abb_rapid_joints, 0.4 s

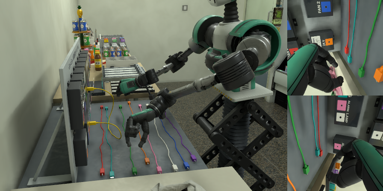R joints 38 43 -59 114 -14 -90 22, 513 -249 859, 23 -77 -59, 96 27 2, 13, tips 15 27 124, 15 67 125, 6 44 74, -10 40 66, -22 39 60. L joints 91 52 -118 115 11 -82 53, 517 290 850, 23 75 -62, -96 29 -1, 13, tips 15 -27 124, 15 -66 126, 7 -44 74, -10 -41 66, -22 -39 59. Torso joints 256. Base. Camera 626 1168 1336, -15 -93 -32, -99 16 -1
T_ROB_R: MoveAbsJ [38.2,43.2,-58.6,114.1,-13.5,-90.0,21.7], vmax, fine, tool0;
T_ROB_R: g_MoveTo 13.4;
T_ROB_R: Set_thumb [15.1,26.9,124.3];
T_ROB_R: Set_index [15.2,67.0,125.3];
T_ROB_R: Set_middle [6.5,43.6,74.1];
T_ROB_R: Set_ring [-9.9,40.2,66.0];
T_ROB_R: Set_little [-21.6,39.2,59.6];
T_ROB_L: MoveAbsJ [91.0,52.4,-118.3,114.6,10.6,-82.2,53.5], vmax, fine, tool0;
T_ROB_L: g_MoveTo 13.3;
T_ROB_L: Set_thumb [15.1,-26.7,124.3];
T_ROB_L: Set_index [15.5,-66.4,125.6];
T_ROB_L: Set_middle [6.7,-43.6,74.1];
T_ROB_L: Set_ring [-10.0,-40.7,66.2];
T_ROB_L: Set_little [-21.6,-39.0,59.4];
Set_torso [256.0];
Set_base [0.0,0.0,0.0];

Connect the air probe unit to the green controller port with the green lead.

T_ROB_R: MoveAbsJ [36.9,39.2,-55.7,102.8,-14.2,-93.6,28.2], vmax, fine, tool0;
T_ROB_R: g_MoveTo 13.3;
T_ROB_R: Set_thumb [15.0,27.0,124.3];
T_ROB_R: Set_index [15.1,67.1,125.2];
T_ROB_R: Set_middle [6.4,43.7,74.3];
T_ROB_R: Set_ring [-9.9,39.7,65.7];
T_ROB_R: Set_little [-21.6,39.3,59.8];
T_ROB_L: MoveAbsJ [86.2,47.0,-116.2,102.3,17.3,-86.9,59.3], vmax, fine, tool0;
T_ROB_L: g_MoveTo 13.2;
T_ROB_L: Set_thumb [15.4,-27.1,124.1];
T_ROB_L: Set_index [15.4,-66.2,125.6];
T_ROB_L: Set_middle [6.6,-43.7,74.3];
T_ROB_L: Set_ring [-10.0,-40.9,65.5];
T_ROB_L: Set_little [-20.7,-39.2,58.7];
Set_torso [257.0];
Set_base [0.0,-0.1,0.0];
